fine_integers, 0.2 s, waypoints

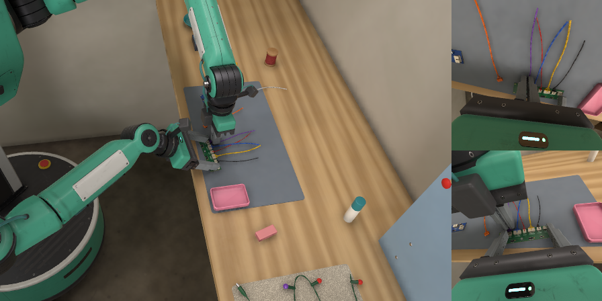R 613 292 16, 52 66 -54, 78 -62 0, 85. L 601 345 15, -1 -1 -100, 79 -62 0, 3. Camera 921 -279 870, -25 56 -79, 84 53 10
61302,29226,1597,-21926,-10607,-12064,8482,60140,34451,1508,28166,13730,-225,311

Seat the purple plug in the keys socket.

61376,29210,697,-22086,-10570,-11843,8482,59787,33917,1401,28162,13718,-289,653
